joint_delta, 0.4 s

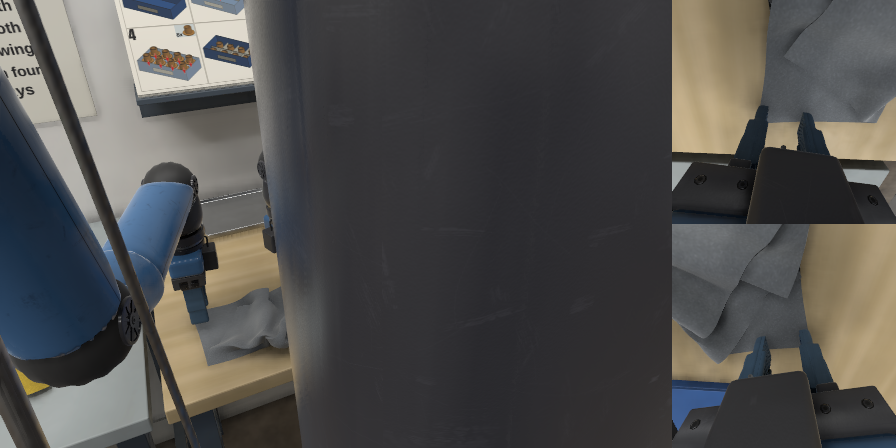R joints -19 10 84 0 -94 -88, 475 -83 27, 0 -1 -100, 96 29 0, 34. L joints -18 7 88 0 -95 -79, 462 94 28, -1 0 -100, -99 12 1, 35. Torso joints 802. Base. Camera -201 89 500, 83 -32 -47, -38 -92 -5

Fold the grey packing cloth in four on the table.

R501499474501533501500 L501501472501529501500 B500500500
